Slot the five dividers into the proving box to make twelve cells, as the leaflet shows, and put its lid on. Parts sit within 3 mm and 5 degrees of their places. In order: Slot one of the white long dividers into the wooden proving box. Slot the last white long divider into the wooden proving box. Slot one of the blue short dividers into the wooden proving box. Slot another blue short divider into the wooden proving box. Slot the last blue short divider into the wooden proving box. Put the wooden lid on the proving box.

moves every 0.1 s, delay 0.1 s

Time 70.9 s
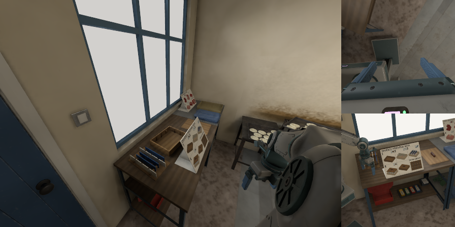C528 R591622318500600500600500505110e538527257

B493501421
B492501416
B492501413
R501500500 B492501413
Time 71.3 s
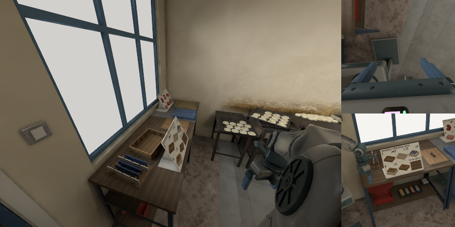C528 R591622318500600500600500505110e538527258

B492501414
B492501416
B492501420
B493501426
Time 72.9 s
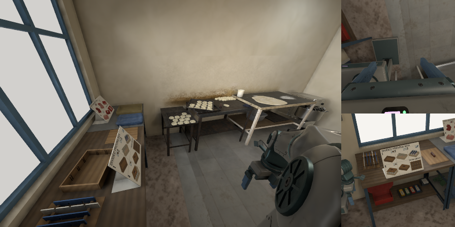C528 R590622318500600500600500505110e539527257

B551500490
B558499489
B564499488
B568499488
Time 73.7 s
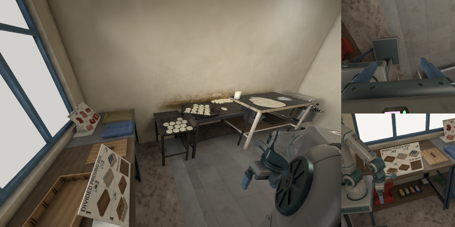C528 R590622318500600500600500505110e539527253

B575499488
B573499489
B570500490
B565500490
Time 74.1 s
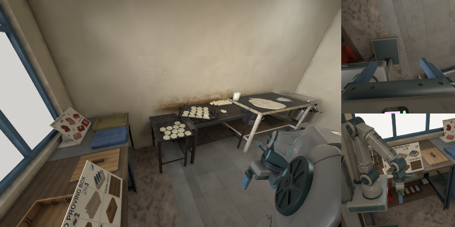C528 R590622318500600500600500505110e539527253

R500500499 B559500490
B553499490
B546500492
B538500494
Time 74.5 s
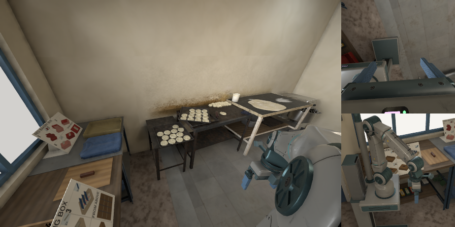C528 R590622318500600500600500505110e539527257

B529500497
B520500496
B510500498
B504500502
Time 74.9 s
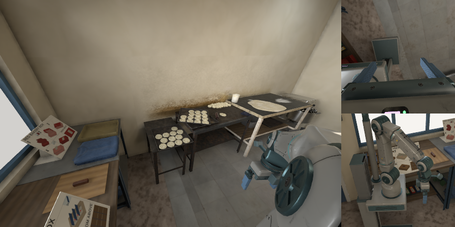C528 R590622318500600500600500505110e539527256

B502500508
B503500515
B505500523
B508500530
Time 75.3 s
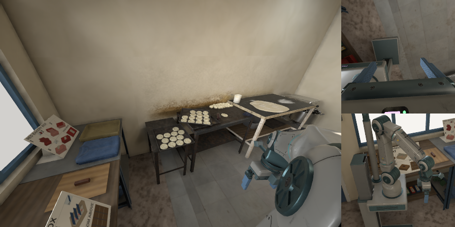C528 R590622318500600500600500505110e539527257

B510500537
B512500543
B513501550
B515501556
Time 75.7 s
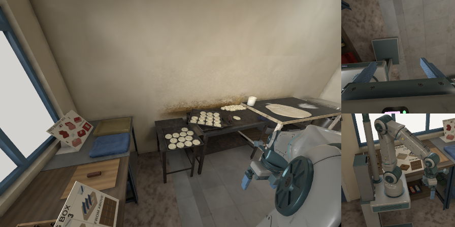C528 R590622318500600500600500505110e538527257

R499500501 B517501561
B518501564
B519501570
B521501575
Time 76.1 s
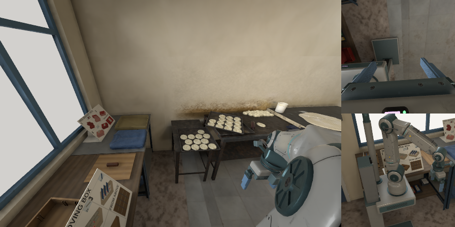C528 R590622318500600500600500505110e539527256

B522502580
B523502583
B523502586
B524502587
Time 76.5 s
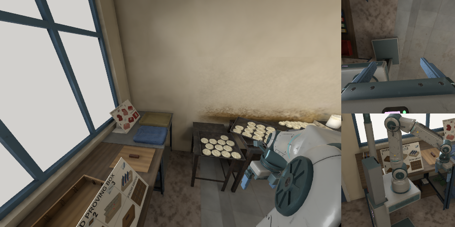C528 R590622319500600500600500505110e539527257

B525502590
B525502592
B525502592
B525503592
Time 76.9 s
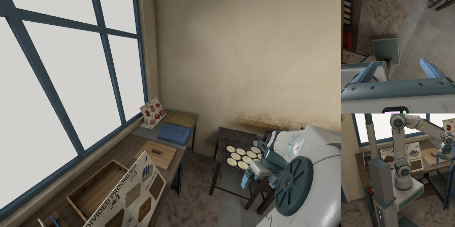C528 R590622318500600500600500505110e538527257

B526503591
B525502590
B524502587
B523502586
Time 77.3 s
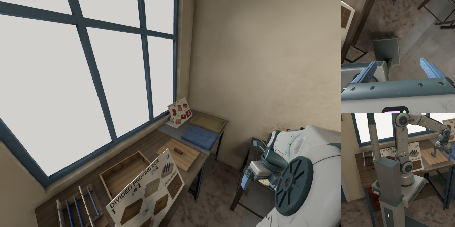C528 R590622318500600500600500505110e539527257

B523502584
B522502580
B521502576
B520502572
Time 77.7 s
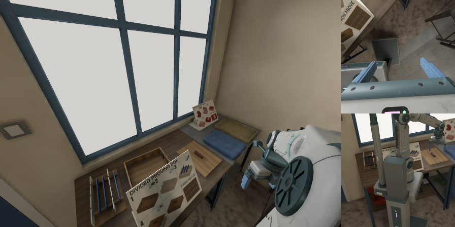C528 R590622318500600500600500505110e539527257

B519502566
B517502561
B515501555
B513501549
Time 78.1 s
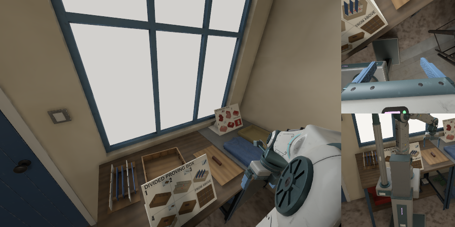C528 R590622318500600500600500505110e539527257

B512501543
B510501538
B509501531
R501500499 B506501524
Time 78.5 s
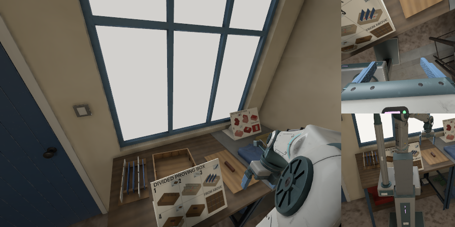C528 R590622318500600500600500505110e539527257

B504501517
B502501509
hold
hold
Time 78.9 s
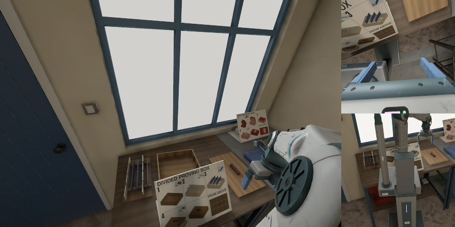C528 R590622318500600500600500505110e539527257

hold
R488500507500500500460 B500500500
R474500515500499500460
R460500523500499500460
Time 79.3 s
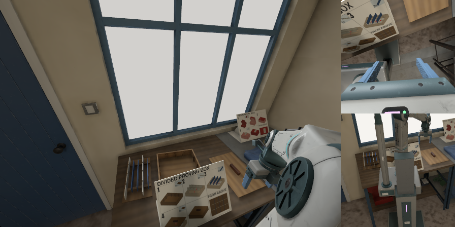C528 R586622321500600500600500505070e538528257

R453501526500499500460
R448501528500499500477
R447501528500498501500
R446502527500498501500
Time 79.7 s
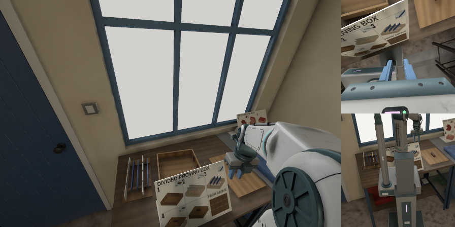C528 R568623330501600499600499507027e537528256

R447503527
R446503527500499500500
R446503526500498501500
R445504525
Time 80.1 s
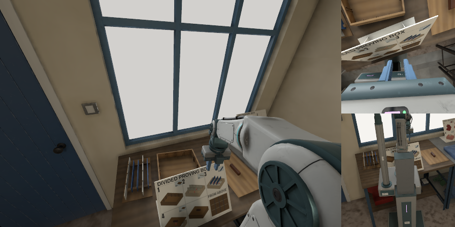C528 R544624342501600499600499509027e537527263

R446505524501498501500
R446506524
R445506523500498500500
R445507523
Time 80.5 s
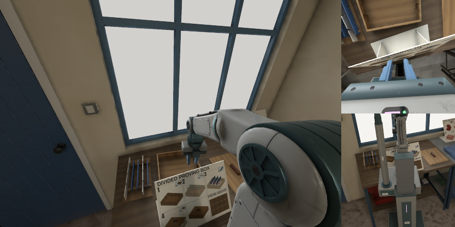C528 R525626350501600500599499511027e537528271

R445508522
R446509521501499501500
R445509520501498501500
R445511519
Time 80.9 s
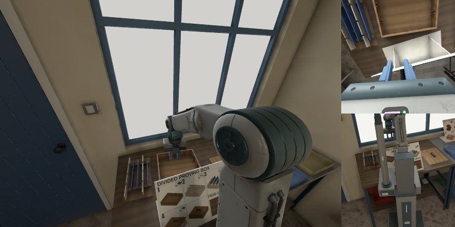C528 R503629358501600500599500513027e534530284

R445512518500498500500
R445514518
R445515518
R446517517501499501500
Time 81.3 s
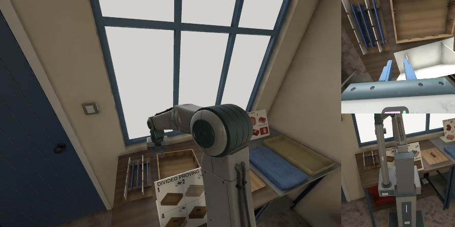C528 R480634365501600499599499515027e527536299

R446518516501498501500
R447521514500498500500
R448523514500498500500
R449527514
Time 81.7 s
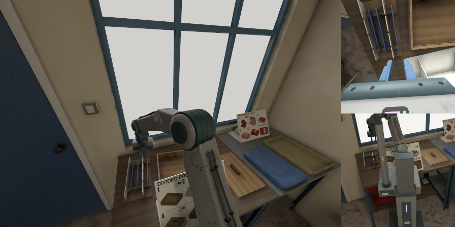C528 R456643372501600499598499518027e512548315

R451529513501498501500
R453534511
R456537510501498500500
R461542509
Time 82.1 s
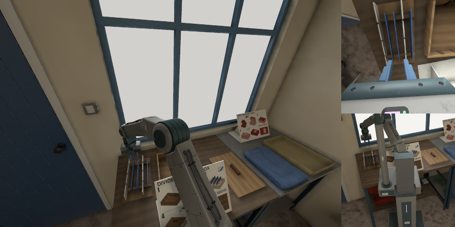C528 R437656376501600500598500520027e498562324

R466547508500498500500
R474552507
R481553505501498501500e482538514
R490544502
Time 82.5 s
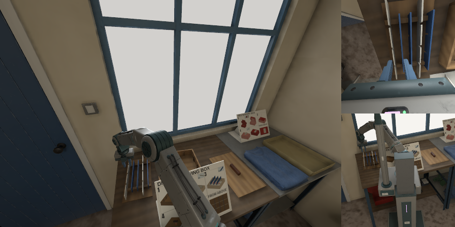C528 R425676378501600499598499522027e487579330

R496532501
R499516501
R500506501
hold
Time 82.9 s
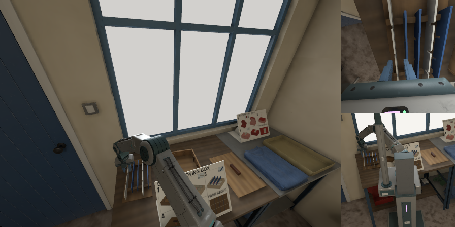C528 R424685378500600500598500522027e485584332

hold
hold
R499507495
R498514491
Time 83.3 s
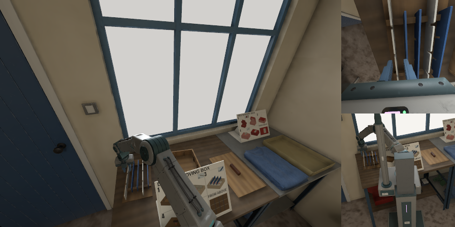C528 R423685378500600500598500522027e485584332

R497518489
R497517491
R498520494
R499524497
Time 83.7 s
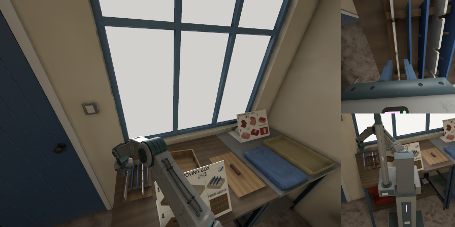C528 R422693375500600500598500522027e483587331

R500523500
R501517501
R501509500
hold
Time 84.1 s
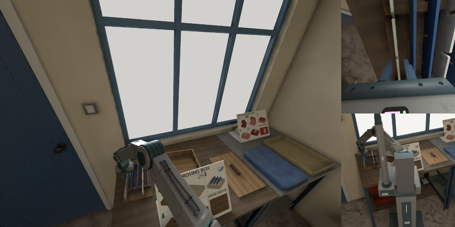C528 R422700374500600500598500522027e482591332

hold
hold
R500500500500500500473
hold
hold
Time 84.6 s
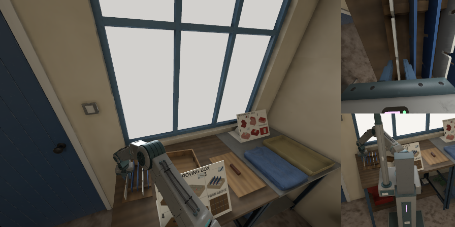C528 R422700374500600500598500522004e481592332

hold
R500492500
R500479500
R503463501500499500500
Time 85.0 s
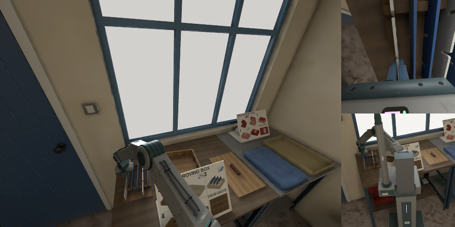C528 R422697374500600500598500522004e482589332

R509452503499497500500
R519456507499492500500
R532471512500485500500
R543486515500481500500
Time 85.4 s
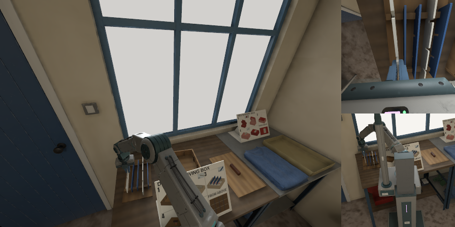C528 R429681377500600500594500533004e490578331

R547494517500480500500
R546498516499480500500e535491513
R545500516499480499500e535494513
R546500516500480499500
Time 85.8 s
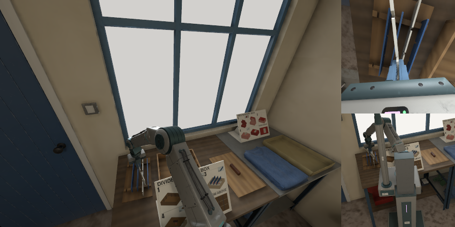C528 R445680383500600499583500555004e500574335

R546500516500479500500
R546500516500479500500
R546500517500480500500
R546500516500480500500
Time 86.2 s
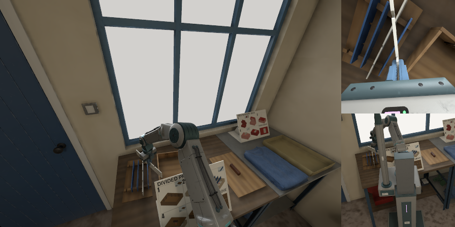C528 R464680390500600500564500577004e514572339

R546499516500480500500
R546499516500480500500
R545499517500480500500
R545500516500479500500
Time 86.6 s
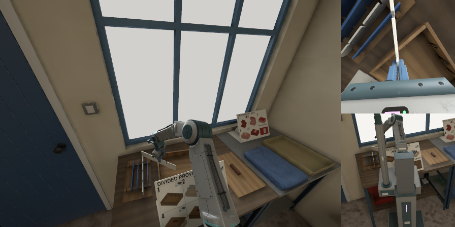C528 R484680397500600500537500593004e530571342

R545500516500479500500
R546500516500480500500
R546500516500480500500
R546502516500480500500
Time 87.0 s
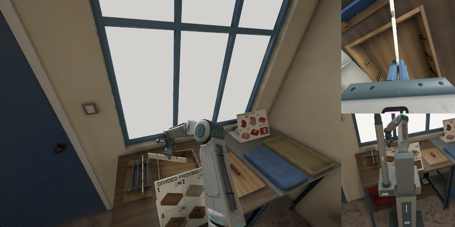C528 R502680404500600500509500600004e543573343

R545503516500479500500
R539506514500482500500e529514504
R528510510500488500500e521514504
R516511505500493500500
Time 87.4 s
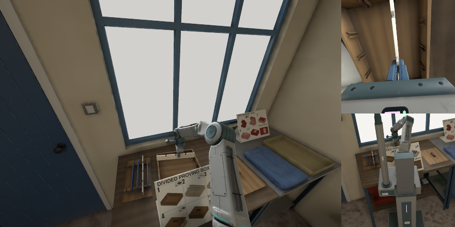C528 R517682410500600500484500599004e554577344

R506506502
hold
hold
hold
R498500503
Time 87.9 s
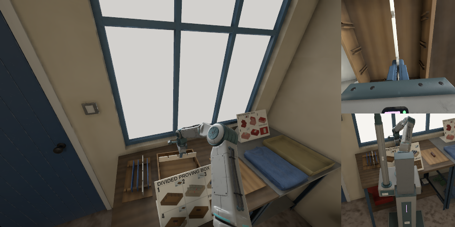C528 R519684411500600500482500598004e555579345

R498500506
R497500507501499500500
R498500505
R499499503
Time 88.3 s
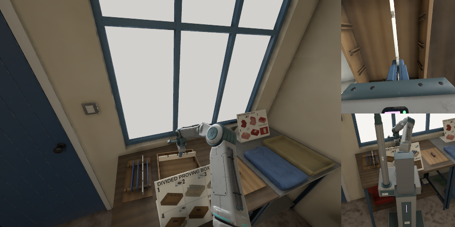C528 R518684413500600501481499598004e554580346

hold
hold
hold
R499500500500500501500
R499501500
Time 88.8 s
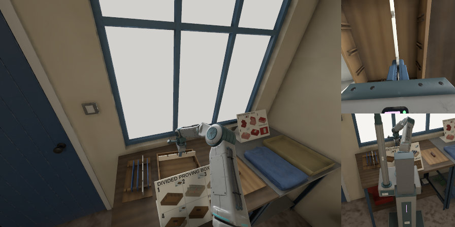C528 R518684413500600501481499598004e554580346

R500504500
R500506500
R500508500
R500509500
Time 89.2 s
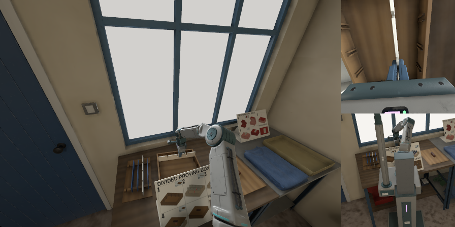C528 R518686413499600501481499598004e554581347

R500511500
R500513500
R500516500
R500519500
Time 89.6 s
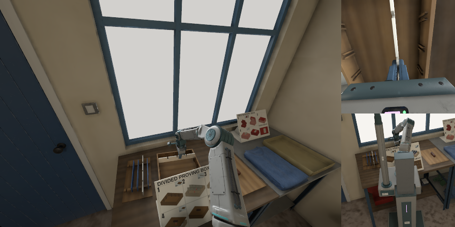C528 R518691413499600501481499598004e554584348

R500520500
R500520500
R500516500
R501512500
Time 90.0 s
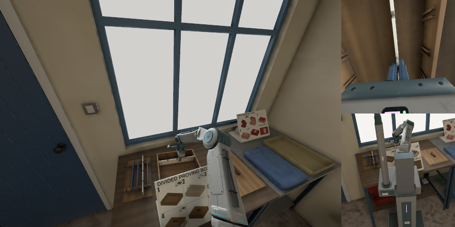C528 R518698413499600501481499598004e553588350

R501506500
hold
hold
R500501500500500500523
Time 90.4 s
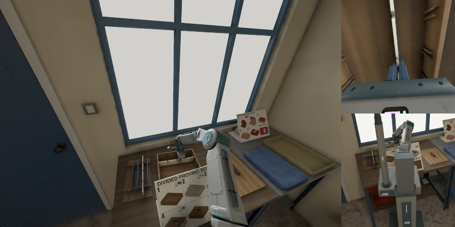C528 R518700414499600501481499598004e553590351

R500500500
R500499500
R500495500
R500484500
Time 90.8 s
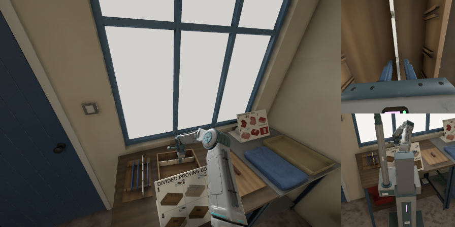C528 R518699413499600501481499598027e553589350

R499474499500501500500
R489470495500507500500
R479473489500514500500
R471482486499518500500
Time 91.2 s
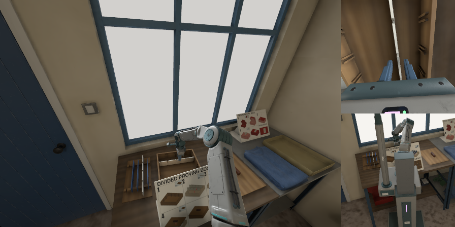C528 R515690412499600501487499599027e552584348

R470491486499519500500
R470497486499519500500
R469498486500519500500
R469499485500519500500
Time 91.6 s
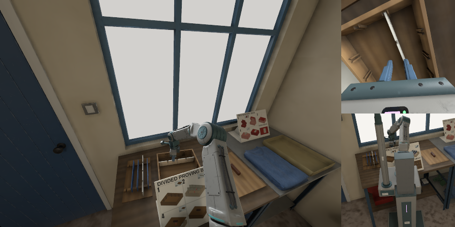C528 R502686406500600501517499599027e542576345

R469500486500519500500
R469500486500519500500e478495497
R469500486500519500500
R470500485500520500500
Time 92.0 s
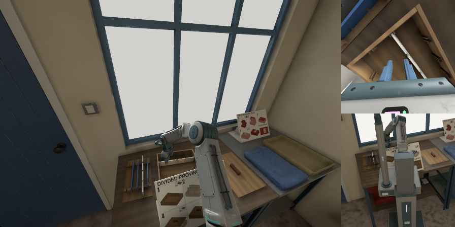C528 R490686400500600501542499591027e532574344

R470500485500520500500
R469499486500519500500
R469499486500519500500
R469500486500519500500
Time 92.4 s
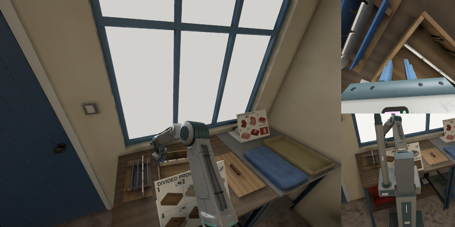C528 R477686394500600501565499576027e522572341

R469500485500519501500
R469500486500519501500
R470499486500519500500
R470500486500519500500
